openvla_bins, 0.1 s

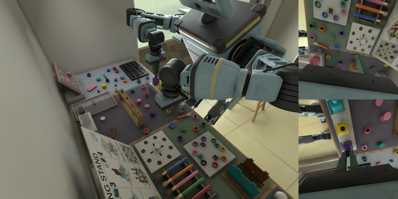R 41 -172 977, 3 73 68, -86 37 -36, 11. L 83 64 651, 3 73 68, -85 38 -36, 48. Base. Camera 666, -3 -73 -68

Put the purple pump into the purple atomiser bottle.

128 131 131 128 128 128 19 128 128 128 128 128 128 112 128 128 128
